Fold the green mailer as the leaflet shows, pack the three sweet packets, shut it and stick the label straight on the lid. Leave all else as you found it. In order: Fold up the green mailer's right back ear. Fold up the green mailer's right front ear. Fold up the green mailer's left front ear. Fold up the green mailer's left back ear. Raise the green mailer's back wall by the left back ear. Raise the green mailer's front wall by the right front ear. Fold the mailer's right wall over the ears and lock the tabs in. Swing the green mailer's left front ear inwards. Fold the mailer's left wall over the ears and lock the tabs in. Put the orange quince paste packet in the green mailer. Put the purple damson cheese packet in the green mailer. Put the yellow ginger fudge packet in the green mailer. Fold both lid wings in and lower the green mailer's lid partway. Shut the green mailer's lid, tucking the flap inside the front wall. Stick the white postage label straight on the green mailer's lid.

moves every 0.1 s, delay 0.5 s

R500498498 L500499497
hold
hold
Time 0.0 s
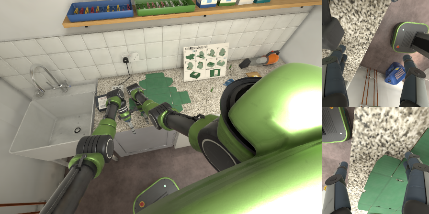C555 R465716381500600500444500583126t500425646i512574647m488574647e501630328 L446701355500600500557500418126t500575645i512426647m488426647e442620287 E466555

L500498498
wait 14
R500499498502501501500t500501500i500499500m500499500 L497499497501498500500t500499500i500501500m500501500
R498500500509506505500t500509500i500491500m500491500 L480501495503486502500t500491500i500509500m500509500
R496498500516512508500t500512500i500488500m500488500 L461502490506473503500t500488500i500512500m500512500
R493494499515523506500t500511500i500489500m500489500 L447500482507463504500t500489500i500511500m500511500
R489487497510532503500t500510499i500490499m500490499 L443496474507458503500t500489500i500511500m500511500
R488482494506538503500t500511500i500489500m500489500 L444492467506456502500t500489500i500511500m500511500
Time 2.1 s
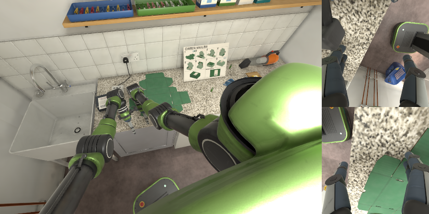C555 R465716381500600500444500583126t500425646i512574647m488574647e501630328 L446700355500600500557500418126t500575645i512426647m488426647e442619287 E466555

R489480489506541505500t500511500i500489500m500489500 L447489463506456500500t500489500i500511500m500511500
R492477484506542507500t500512500i500488500m500488500 L450487460505456498500t500493500i500504500m500504500
R494475479504542509500t500511498i500489497m500489497 L454485458505456497500t500494500i500505500m500505500
R494473475501542510500t500511493i500489492m500489492 L458486459504456495500t500498500i500503500m500503500
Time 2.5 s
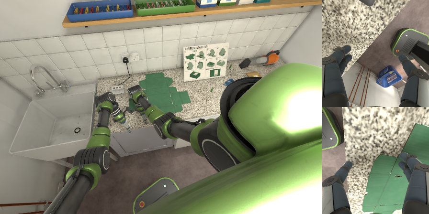C555 R463716382495599514458485590107t500437646i512561647m488561647e506639320 L433701352496600505578506438107t500563646i512438647m488438647e437629278 E466555

R494473474498542510500t500512487i500488486m500488486 L461488462504456493500t500497500i500504500m500504500
R492475474495541511500t500512486i500488487m500488487 L464491468504457491500t500492500i500505500m500505500
R491477476492541511500t500511490i500490491m500490491 L466494474504457489500t500483499i500512500m500512500
R489480479488539512500t500504499i500498499m500498499 L470498482505458487500t500497500i500503500m500503500
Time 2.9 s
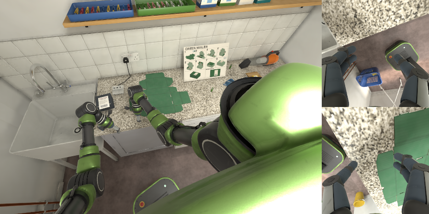C555 R460709379498597523503477597080t500451646i512548647m488548647e511644314 L416698341493599508598509483086t500552646i512448647m488448647e432642260 E466555

R487483483485538513500t500501498i500499499m500499499 L474500488505461486500t500505500i500498500m500498500
R485485486482537514500t500502499i500498499m500498499 L483500494504472490500
R484487488481534514500
R488491492486524511500t500502499
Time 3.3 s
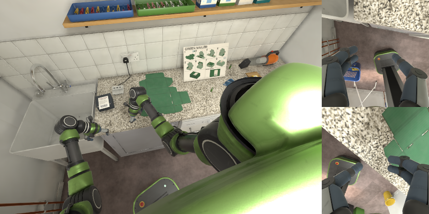C555 R457701372498598522550482585049t500466633i512532633m488532633e517650305 L403694330496599510594500533075t500546646i512453647m488453647e430650245 E466555

hold
hold
R500499499499501501500
hold
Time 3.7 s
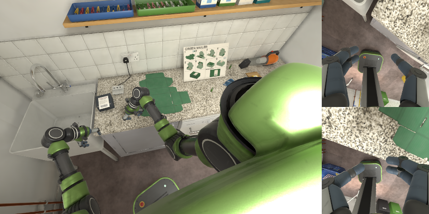C555 R453695366490599508582504557042t500470630i512529631m488529631e521652301 L395694327506599515573486567075t500547646i512454647m488454647e430652237 E466555

hold
R501499499
hold
R502498498 L501499498
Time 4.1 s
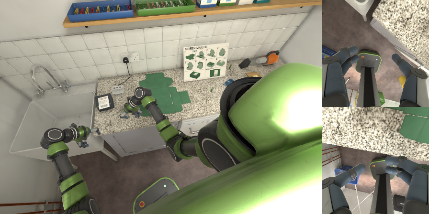C555 R450694365484599500590515542040t500471630i512528631m488528631e522652300 L395694326506599515571485569077t500548646i512453647m488453647e430652236 E466555

hold
L501499498
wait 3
B505496494
B514490484
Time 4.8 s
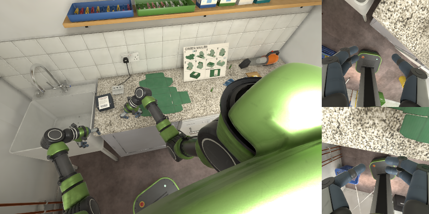C555 R450693364483599500590515542040t500471630i512528631m488528631e522652300 L395694326506599515571485569077t500548646i512453647m488453647e430652236 E466555

B523483473
B531476464
B538470455
B544465449
L502499501500500500500 B547462444
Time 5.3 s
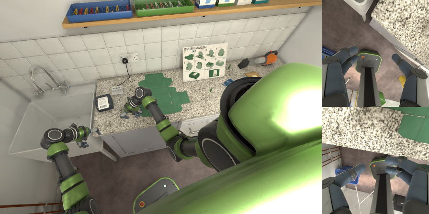C555 R450693365484599500590515542040t500471630i512528631m488528631e522652301 L395693327506599516571485569077t500548646i512453647m488453647e430653237 E466555

B549461442
B548461442
B546463445
B542466449
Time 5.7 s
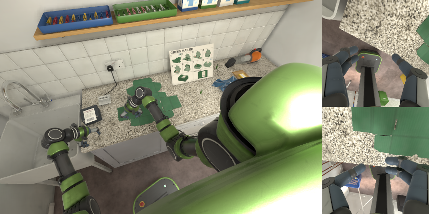C555 R451694365484599500590515542040t500471630i512528631m488528631e521652298 L395694327506599515571485569077t500548646i512453647m488453647e430652233 E466555

B536471456
B529477465
B521484475
B512492486
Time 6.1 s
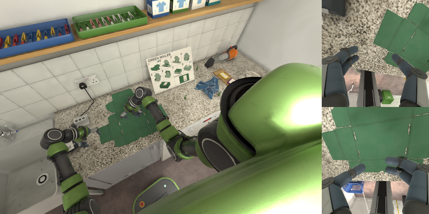C555 R451694364484599500590515542040t500471630i512528631m488528631e521652296 L395694326506599515571485569077t500548646i512453647m488453647e430652231 E466555

hold
hold
hold
hold
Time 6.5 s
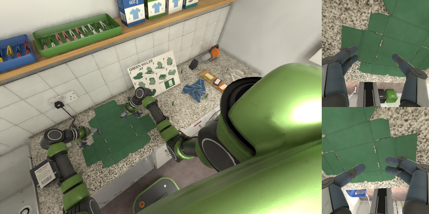C555 R450694363483599499589516542040t500471630i512528631m488528631e521652296 L395694325506599515571486569077t500548646i512453647m488453647e430653231 E466555

hold
hold
hold
hold
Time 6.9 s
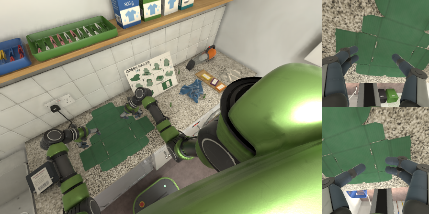C555 R450693364484599500589515542040t500471630i512528631m488528631e523653300 L395693326506599516571485569077t500548646i512453647m488453647e430653236 E466555

hold
hold
hold
hold
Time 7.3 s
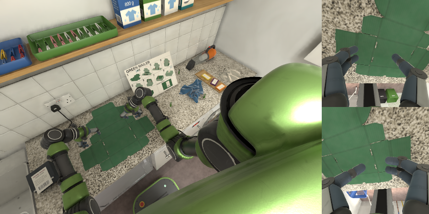C555 R450694364484599500590515542040t500471630i512528631m488528631e522652299 L395694326506599515571485569077t500548646i512453647m488453647e430652236 E466555

hold
E507501
E529504
E561509
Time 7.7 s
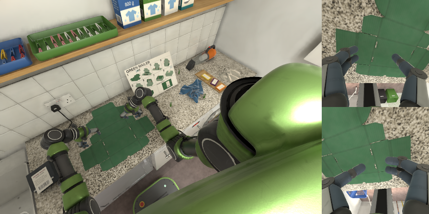C555 R450693364484599500589515542040t500471630i512528631m488528631e522652300 L395693326506599515571485569077t500548646i512453647m488453647e430653236 E466555

E591513
E607515
E602514
E577510
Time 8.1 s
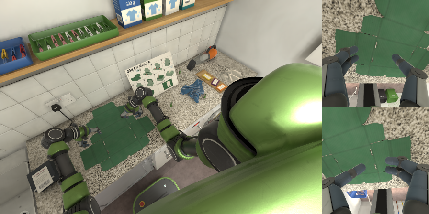C555 R452693365484599500590515541040t500471630i512528631m488528631e523652299 L396694328506599515572485567077t500548646i512453647m488453647e430652237 E467555

hold
hold
hold
hold
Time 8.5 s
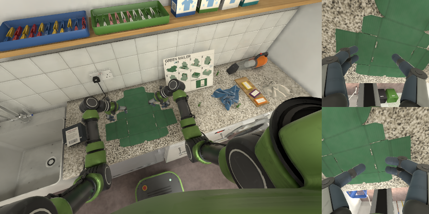C558 R504693374485599506599515505040t500471630i512528631m488528631e546652287 L438693360511599512592485536077t500548646i512453647m488453647e436652263 E488558

hold
hold
hold
R503512510499497500500 L518508498498505505500t500503500i500497500m500497500
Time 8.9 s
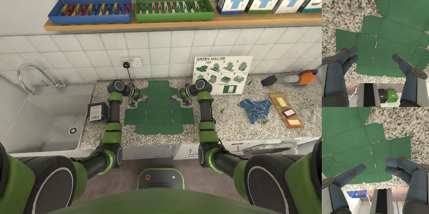C560 R532692371486599509598515485040t500471630i512528631m488528631e555651277 L465692370513599509597485517077t500548646i512453647m488453647e443651276 E500560

R506525521498493500500 L535517498495510509500
R509536530497491500500 L546530498493513512500
R510540533496490500500 L544540500494512511500
R510541534496490499500 L532551499496509508500
R509540531497490499500 L518555498
R505540520498493499500 L507547497
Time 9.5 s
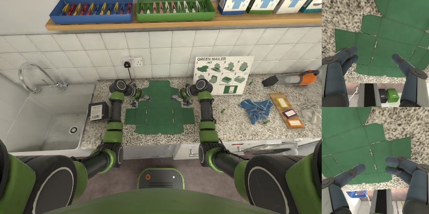C560 R533694372486599508598515486040t500471630i512528631m488528631e556651278 L468694370511599508598488514079t500549646i512452647m488452647e444651277 E500560

R501539509499496500500 L501534497
R499529501 L499522498500500500500
L499515498
L500511499
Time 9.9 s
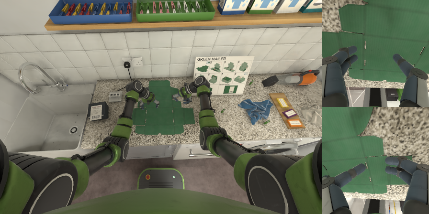C560 R535708383486599502599514496040t500471630i512528631m488528631e556644293 L480708370500600500600500502082t500550646i512451647m488451647e449648283 E500560

L500511499t500501500
hold
L499511499t500502500
hold
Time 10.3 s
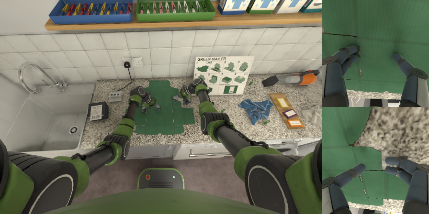C560 R537719387486599499599514501040t500471630i512528631m488528631e558634307 L481719369499600500600501501082t500550646i512451647m488451647e451648285 E500560

Lt500503500
hold
hold
Lt500503500
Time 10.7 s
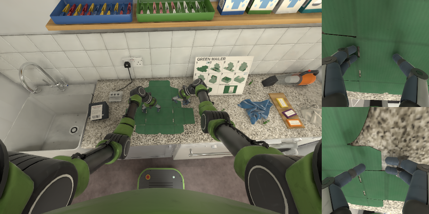C559 R536720388486599500599514501040t500471630i512528631m488528631e558633310 L482720371499600500600501501083t500550645i512450646m488450646e450647288 E500560

hold
R499501502
Lt500504501
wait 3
R499506500 Lt500505500
R497511500 L499512499
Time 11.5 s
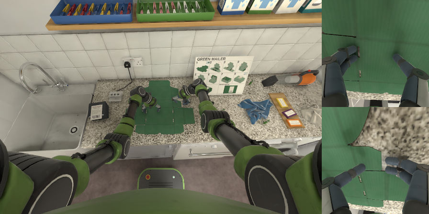C559 R536720388486599500599514501040t500471630i512528631m488528631e558633310 L482720371499600500600501501083t500550645i512450646m488450646e451647288 E500560

R491511500 Lm500501501
R487506501
R488503500 Lt500505500
Li500500501
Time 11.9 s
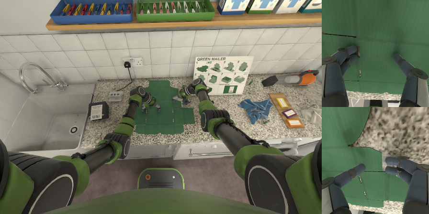C559 R536720389486599500599514501040t500471630i512528631m488528631e558632311 L482720371500600500600500501083t500550646i512450646m488450646e451647288 E500560

R495500500 Lt500506500
R496499500
R496497500m500496500
R496496500i500496499m500496499 Lm500501501
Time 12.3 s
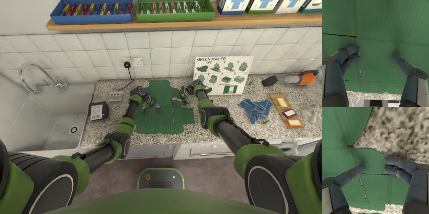C559 R534723389486599500599514501040t500471630i512528631m488528631e557630314 L481720371500600500600500501083t500550646i512450646m488450646e451647288 E500560

R497495500i500495499m500495499
R497494500500500500500i500494498m500494498
R496494500i500493498m500493498 Lt500507500
R495493500501500500500i500492498m500492498
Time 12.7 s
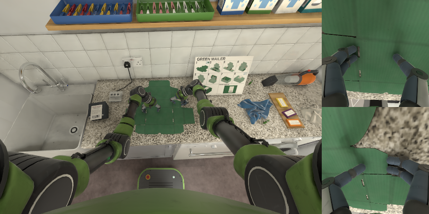C559 R533723389486599500599514501043t500471630i512531631m488531631e556630313 L481720371499600500600501501083t500550646i512450646m488450646e450647288 E500560

R494492499m500492498
R493490499501500500500i500492498
R491489499502500500500i500491497m500491497
R488487499i500491497 Lt500507500i500501501
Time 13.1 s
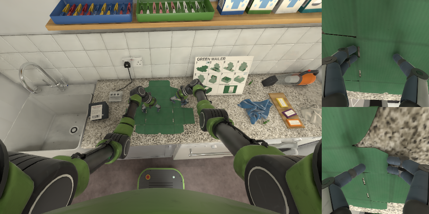C559 R532721389486599500599514501043t500471630i512531632m488531632e556632311 L481720371499600500600501501083t500550645i512450647m488450646e450647288 E500560

R484485498503500501500i500490497m500490497
R479483498503500501500
R472484497504499501500m500490498
R464487497504499501500i500491498 L499512498m500502501
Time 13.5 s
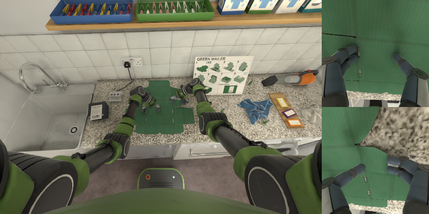C559 R532718389487599501599513501043t500471630i512531631m488531631e555634308 L481720371499600500600501502083t500551646i512450647m488450647e450647288 E500560

R458497497504500501500i500493499
R456508497503500501500m500496503
R458518497502500501500i500501503m500501505
R463525497i500505504m500506507
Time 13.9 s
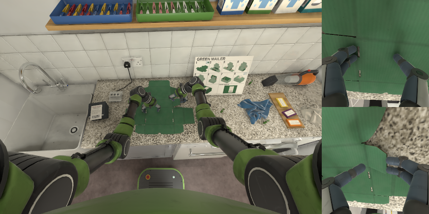C559 R529713389487599504599513501041t500471630i512529630m488529629e554638304 L481720372499600500600501502084t500551646i512450647m488449647e450647288 E500560

R469524499i500507503m500507505
R474523500i500507502m500507503 Lm500500501
R480524499i500505501m500506502 Lt500504500i500499501
R486523500i500503500m500505501 Li500499500m500499500
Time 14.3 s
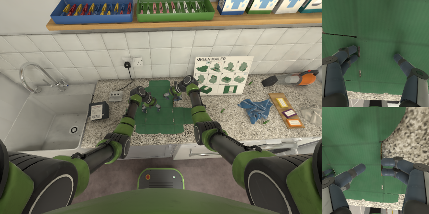C559 R518708389487599509599513502030t500471630i512518626m488518624e550640300 L481720372499600500600501502084t500552646i512451647m488451647e451647288 E500560

R492516500m500504500 Lt500503500i500498500m500499501
R496509500 Lt500499500i500501500m500502500
Rm500502502 Lt500495500i500504500m500505500
Lt500495500m500505500
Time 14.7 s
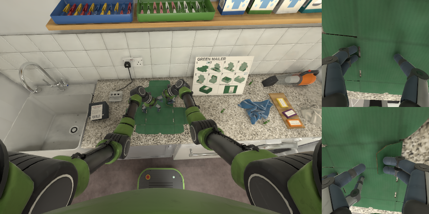C559 R507716388486599510599514503037t500471630i512525630m488524631e546639302 L481719371499600500600501502084t500553646i512451647m488451647e451647288 E500560

Li500504500m500504500
Rm500501504 Lt500497501i500503501m500504501
Lt500498501m500503501
Rm500500505 Li500502501
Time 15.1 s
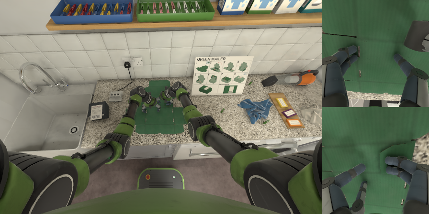C559 R503721388486599510599514503040t500471630i512528631m488529629e544636305 L481720372499600500600501502084t500552646i512450647m488450647e451647288 E500560

Lt500499500m500502500
Rm500500506
R502493499498500501500
R509471497493500501500 Lm500502501
R522456492490500501500m500500504
R538450484492500500500m500499501
R549461470m500499498 Li500501501
R553476456m500499496
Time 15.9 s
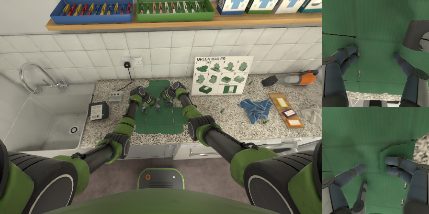C559 R503721388487599510599513502040t500471630i512528630m488529629e543636305 L481720372499600500600501502085t500551645i512449646m488449646e450647288 E500560

R551490445 Lt500499501
R546502438
R540509434
R534514431
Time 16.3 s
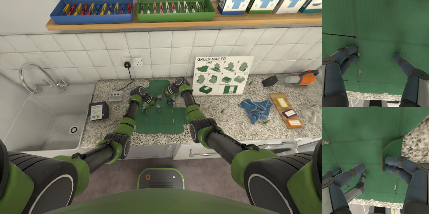C560 R509710385486599502599514501040t500471630i512528630m488529635e547639301 L482720371499600500600501502085t500552645i512450646m488449646e451647287 E500560

R527517429
R520520427
R512525439
R505534461
